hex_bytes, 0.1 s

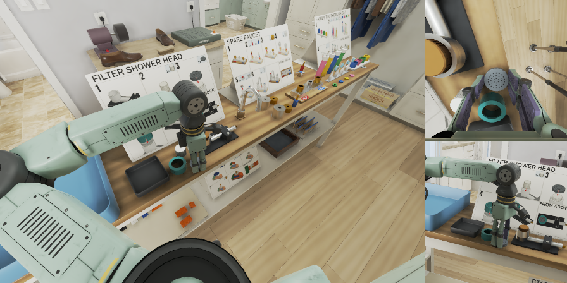R -55 477 358, 0 100 0, 34 0 -94, 47. Camera 1339, 0 73 68, 100 0 0

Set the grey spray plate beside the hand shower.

8027FE8048008008007EC
